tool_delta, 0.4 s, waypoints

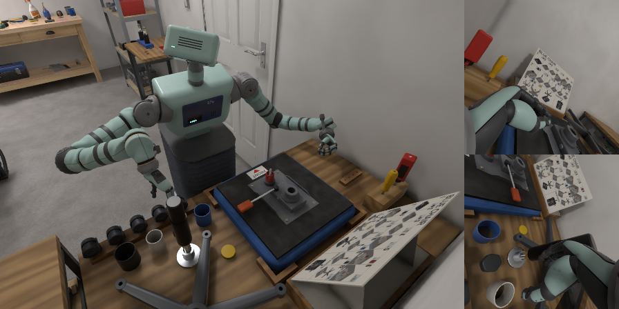R -249 614 519, -24 96 -11, 83 15 -54, 55, tips 13 5 105, 18 73 106, 3 73 105. L 349 652 798, -78 8 -62, -63 -1 78, 0, tips 12 -35 104, 18 -42 105, 4 -41 105. Base. Camera 839, -2 64 77, 100 3 0

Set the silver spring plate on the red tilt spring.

R415482546505504523501t500500500i500500500m500500500 L500500500t501498499i499502499m499501500 B500500500
